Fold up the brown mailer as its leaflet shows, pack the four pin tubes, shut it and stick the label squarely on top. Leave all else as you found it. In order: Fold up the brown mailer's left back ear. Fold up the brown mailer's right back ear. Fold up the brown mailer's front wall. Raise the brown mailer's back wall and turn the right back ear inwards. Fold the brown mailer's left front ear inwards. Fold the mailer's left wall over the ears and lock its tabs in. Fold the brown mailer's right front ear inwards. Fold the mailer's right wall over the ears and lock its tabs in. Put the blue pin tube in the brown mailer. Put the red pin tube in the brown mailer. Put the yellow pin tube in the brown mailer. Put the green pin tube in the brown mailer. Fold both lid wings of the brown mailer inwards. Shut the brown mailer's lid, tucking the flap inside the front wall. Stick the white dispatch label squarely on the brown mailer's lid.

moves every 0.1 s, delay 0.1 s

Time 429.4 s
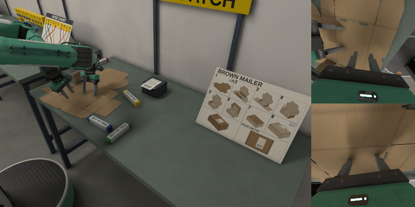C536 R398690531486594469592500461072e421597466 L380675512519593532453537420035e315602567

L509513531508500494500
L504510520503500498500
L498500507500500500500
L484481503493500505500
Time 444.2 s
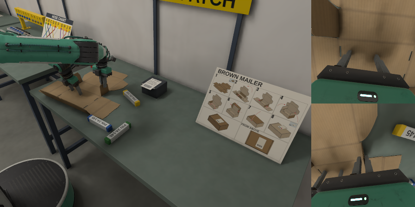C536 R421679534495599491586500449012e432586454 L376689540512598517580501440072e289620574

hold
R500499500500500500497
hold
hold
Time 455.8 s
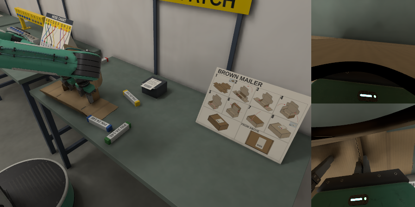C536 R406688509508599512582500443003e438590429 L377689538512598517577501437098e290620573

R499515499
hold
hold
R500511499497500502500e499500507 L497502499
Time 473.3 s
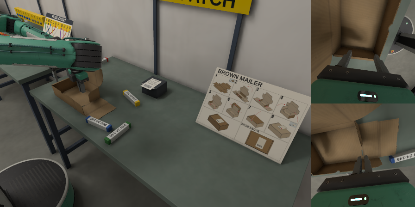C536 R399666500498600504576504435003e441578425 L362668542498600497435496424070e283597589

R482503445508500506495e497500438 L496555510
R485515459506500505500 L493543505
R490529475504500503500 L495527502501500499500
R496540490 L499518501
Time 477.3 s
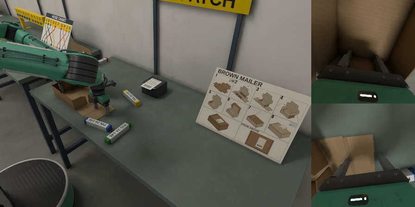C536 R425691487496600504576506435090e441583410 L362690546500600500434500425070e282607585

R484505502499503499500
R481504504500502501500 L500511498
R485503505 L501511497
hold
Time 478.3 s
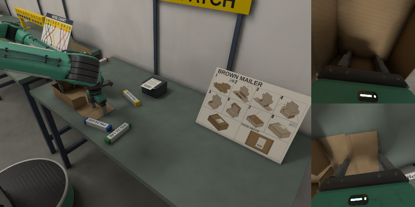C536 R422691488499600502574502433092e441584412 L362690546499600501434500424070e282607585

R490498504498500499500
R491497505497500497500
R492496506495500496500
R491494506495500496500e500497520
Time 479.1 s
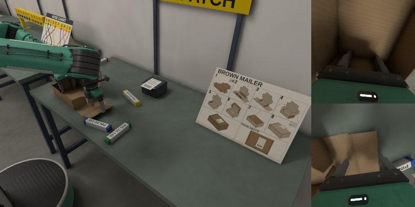C536 R420685489506600495573492432093e441581418 L362690546499600501434500424070e282607585

R489481508512499512500
R500501500499500499475 L500500501500500500500
hold
hold
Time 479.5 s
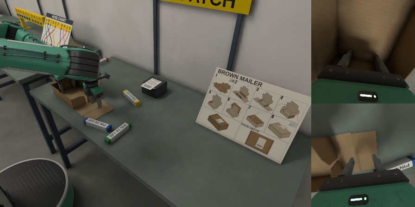C536 R420682490502600499574498433056e442580412 L362689547499600501434500425070e282607585

hold
hold
R501500496503500502517 L495498501499503500500
R503501493504500504534 L493496503499505499500
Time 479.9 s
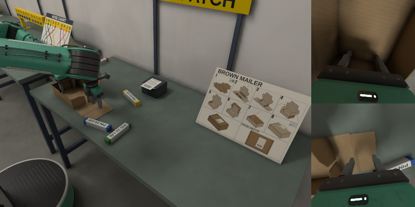C536 R420682489502600499574498432056e442580413 L362689547499600501434500425070e282607585

R504501491505500505500 L495499502
R503503492505500505500 L497504500
R501513494 L498509500
R500521498501500501500 L499511500
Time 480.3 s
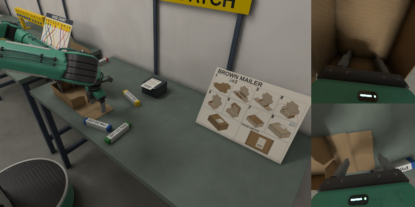C536 R422683486495600506573508432090e441580405 L360690547500600500431500427070e280607586

R500521501e499509510 L498512500
R500516502
R500508502
hold
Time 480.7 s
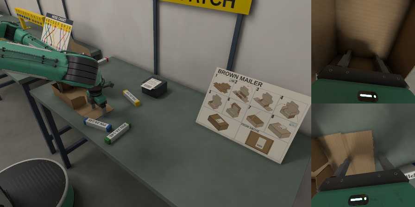C536 R422690486495600506573508432090e441583407 L360690547500600500431500427070e280607585

hold
R495504505499500500500 L499512499
R490504509498500499500
R488503511500500499500 L500512499
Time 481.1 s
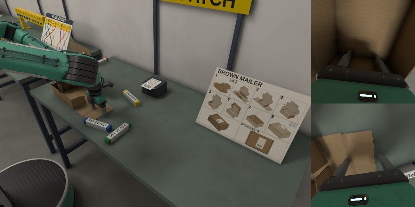C536 R421691486496600503573504432091e441584409 L360690547500600500431500427070e280607585

R490501509 L500512498
R493499506
R493498505501500501500
R493497505499500499500
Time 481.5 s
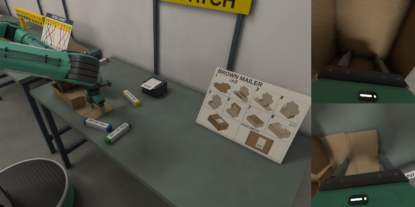C536 R420691488498600502573503432092e441585413 L360690547499600501431500427070e281607585

R493495505497499497500
R493494505496499495500
R493492505495500495500
R492488506
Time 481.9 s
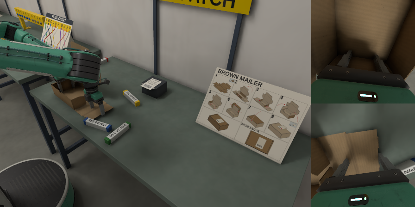C536 R419689488506600495573492432092e441584416 L360690547499600501431500427070e281607585

R491484507502500503500
R490481507507499508500e502491487
R490479508510499511486e502490479 L500512499
R491480507512500511500e501492474
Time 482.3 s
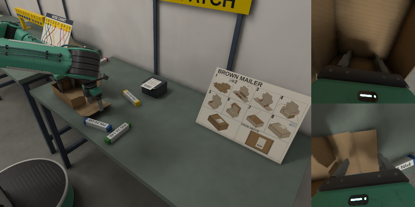C536 R418682490502600499573498432092e441581416 L360690547500600501431500427070e281607585

R492483506513500510469
R495488504512500509500 L499512499
R497491502512500507486
R497496502511501506500
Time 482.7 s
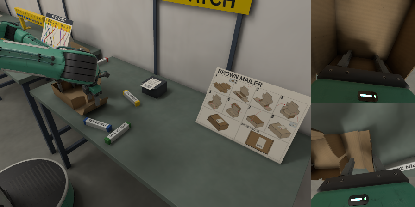C536 R416676491489598515572518433047e442578405 L360690548500600500431500427070e281607585

R496501503510501505486 L498512500
R499505501507501504500
R501508498505500503494
R499515501
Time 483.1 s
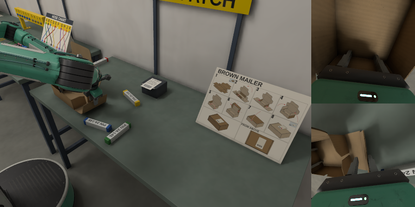C536 R416677491483595528569531435024e440580397 L360690548500600500431500427070e280607585

R496519504
R496513504
R498504502
hold
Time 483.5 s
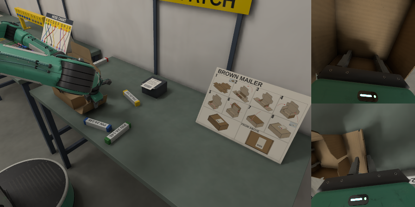C536 R415683492482594529569533436025e440583398 L360690548500600500431500427070e280607585

R499500501500500500494
hold
hold
hold
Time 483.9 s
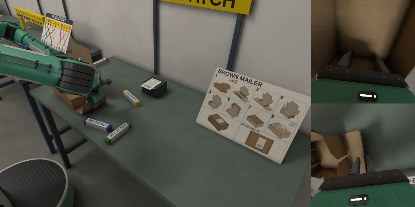C536 R415683492482594529569533436019e440583398 L360690548500600500431500427070e280607585

R499500500500500500482
hold
R499500501
hold
hold
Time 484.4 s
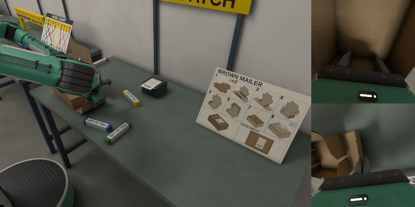C536 R415683492482594529569533436003e440583398 L360690548500600500431500427070e280607585

hold
R495490505497499497500
R492480509494500494500
R487475514493499493500e505489525
R483476517493499493500e505489531
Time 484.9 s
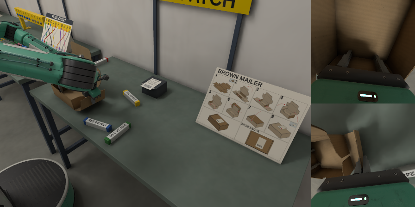C536 R413677494488596523570525433003e441582401 L360690548500600500431500427070e280607585

R480480519494499493500e504491534
R479485520494499494500
R479491520495499495500
R480495518496497495524
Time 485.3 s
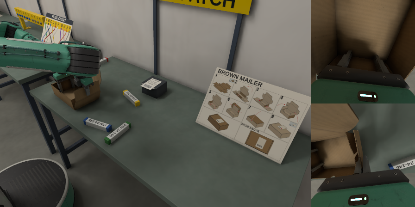C536 R406668501499599513572510432003e442577415 L360690548500600500431500427070e280607585

R481499511496487495500
R482502503496474495540
R480502494498462497525e500493510
R478502488500455500530e501492501
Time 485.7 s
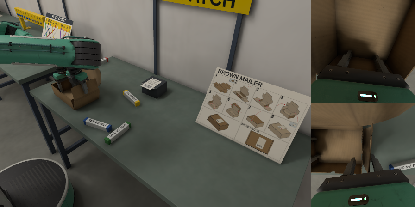C536 R398668505503600508588501453052e441577427 L360690548500600500431500427070e280607585

R477503482501453502500e501493495
R478504478500454502529e501493495
R481505476500458501500e501493495
R485505478500464499509e501495496
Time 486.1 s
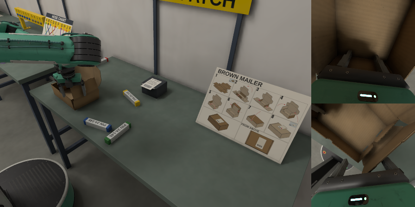C536 R389669496496600509598502520103e442573426 L360690548500600500431500427070e280607585

R490504485501478496500e500500499
R495504494502492494500
R498508499505498488500
R500510502508499483492
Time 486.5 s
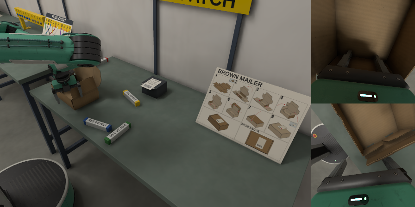C536 R385671491501599511589494546109e442573425 L360690548500600500431500427070e280607585

R501508504509500485500
R504505505507500488473
R507502506505500491500
R508501505503500492486
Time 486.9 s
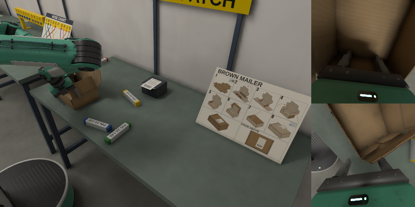C536 R387674492522595523584469545079e441579430 L360690547500600500431500428070e280607585

R509499508503500489500
R506498508503500486503
R500496510502501486500e492507530
R493496510500501489497
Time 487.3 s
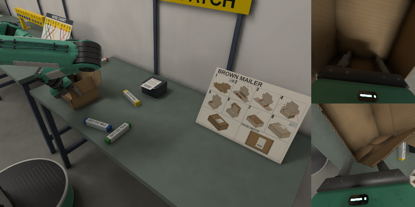C536 R390673495538588527577453543070e439582435 L360690547500600500431500428070e280607585

R488498512496499496500
R485501514493498503491
R485504513488495510500
R487506512486493514500
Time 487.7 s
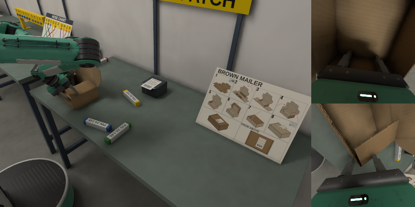C536 R385673500541589521575454547058e435584446 L360690547500600500431500428070e280607585

R492504507491495511500
R497501503
hold
hold
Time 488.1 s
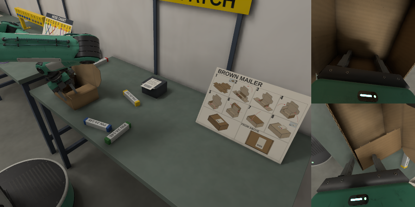C536 R382674502529595513577468556058e435581448 L360690547500600500431500428070e280607585

R497505502490496509492e501491503
R494508503480491518493
R493511501477490521500
R494513498477491520504
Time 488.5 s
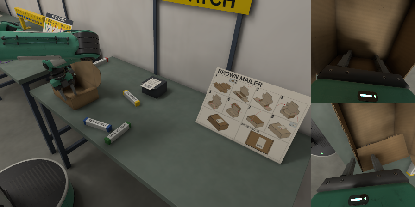C536 R381676503514599497575492566051e435578450 L360690547500600500431500428070e280607585

R497513494480493519500
R501511490484495517507
R504508486486498518500
R506504484487501519508
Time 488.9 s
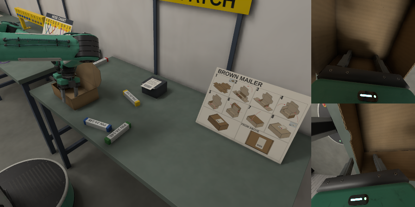C536 R380680500489595470565530570062e434582452 L360690547500600500431500428070e280607585

R508498484488503515500 L498512501
R510495484489503508500 L496512502
R512496482491503502500 L494512504
R513498482493502498500 L492512506
